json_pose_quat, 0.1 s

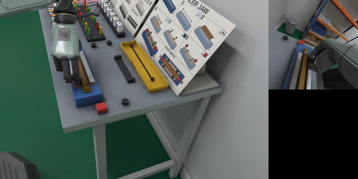R 529 -102 878, 0 0 -100, -46 -89 0, 22, tips 19 36 148, 31 77 150, 7 75 150, -13 51 68. Base. Camera 375 -690 1361, 42 60 -68, 86 -51 7
{"arm": {"position": [0.529, -0.102, 0.878], "rotation": [0.001, -0.972, 0.235, 0.000], "gripper": 0.022, "thumb": [0.019, 0.036, 0.148], "index": [0.031, 0.077, 0.150], "middle": [0.007, 0.075, 0.150], "ring": [-0.013, 0.051, 0.068]}, "base": [0.000, 0.000, 0.000]}

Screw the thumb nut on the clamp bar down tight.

{"arm": {"position": [0.530, -0.102, 0.878], "rotation": [0.001, -0.976, 0.218, 0.000], "gripper": 0.025, "thumb": [0.019, 0.035, 0.148], "index": [0.031, 0.079, 0.150], "middle": [0.007, 0.077, 0.149]}}
